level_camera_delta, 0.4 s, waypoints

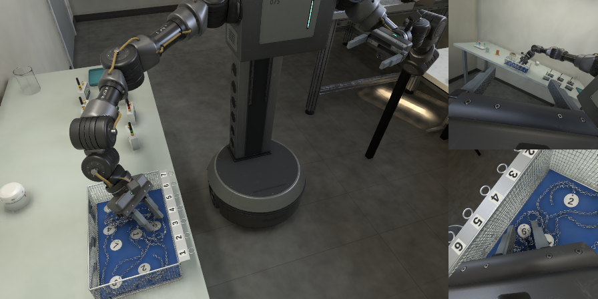R -187 722 481, 53 81 -26, -43 0 -90, 34. L 414 429 851, -84 7 -54, -55 -10 83, 110. Camera 1534, 0 69 72, 100 0 0

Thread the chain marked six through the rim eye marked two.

R500517500 L500500500
